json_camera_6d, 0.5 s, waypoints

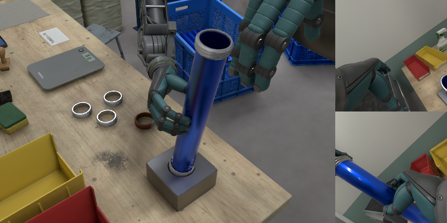R 49 3 639, 73 54 -42, -68 48 -55, 45, tips 14 15 124, 20 75 125, 4 75 125, -13 75 122. L 118 -67 356, 0 74 67, 79 -41 45, 96, tips 15 12 123, 21 -106 124, 4 -106 125, -13 -107 122. Camera 672, 0 -74 -67
{"right": {"position": [0.049, 0.003, 0.639], "rotation": [0.093, -0.689, -0.718, -0.680, 0.483, -0.552], "gripper": 0.045, "thumb": [0.014, 0.015, 0.124], "index": [0.020, 0.075, 0.125], "middle": [0.004, 0.075, 0.125], "ring": [-0.013, 0.075, 0.122]}, "left": {"position": [0.118, -0.067, 0.356], "rotation": [-0.615, -0.527, 0.586, 0.788, -0.415, 0.455], "gripper": 0.096, "thumb": [0.015, 0.012, 0.123], "index": [0.021, -0.106, 0.124], "middle": [0.004, -0.106, 0.125], "ring": [-0.013, -0.107, 0.122]}}

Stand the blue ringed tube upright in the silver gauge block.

{"right": {"position": [0.030, -0.001, 0.658], "rotation": [0.010, -0.747, -0.665, -0.682, 0.481, -0.551], "gripper": 0.031, "thumb": [0.016, 0.040, 0.119], "index": [0.020, 0.061, 0.122], "middle": [0.004, 0.068, 0.123], "ring": [-0.012, 0.072, 0.122]}, "left": {"position": [0.118, -0.067, 0.356], "rotation": [-0.615, -0.527, 0.586, 0.788, -0.415, 0.455], "gripper": 0.096, "thumb": [0.015, 0.012, 0.123], "index": [0.021, -0.106, 0.124], "middle": [0.004, -0.106, 0.125], "ring": [-0.013, -0.107, 0.122]}}
